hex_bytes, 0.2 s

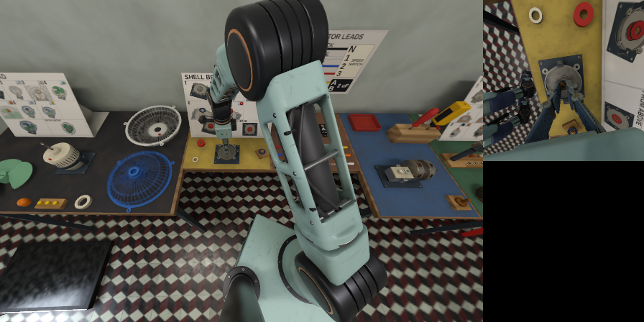R -70 620 439, 1 100 0, -11 0 99, 15. Camera 681, 0 86 51, 100 0 0

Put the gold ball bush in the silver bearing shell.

802802827800800800EF5
